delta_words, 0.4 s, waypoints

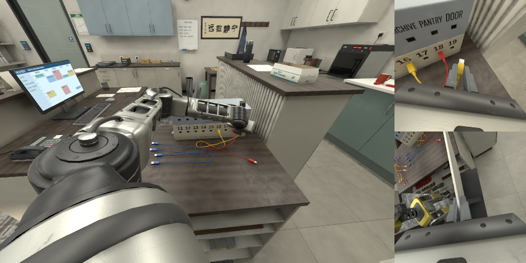R 522 172 -117, -30 82 50, 94 35 0, 4. L 236 384 562, 40 70 59, 82 0 -57, 14. Base. Head 55 35. Camera 502, 0 57 82, 100 0 0

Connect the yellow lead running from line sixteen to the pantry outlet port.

R up 2 tipaway 0 close 4 L left 18 up 26 away 16 ccw 31 close 14 B500500500
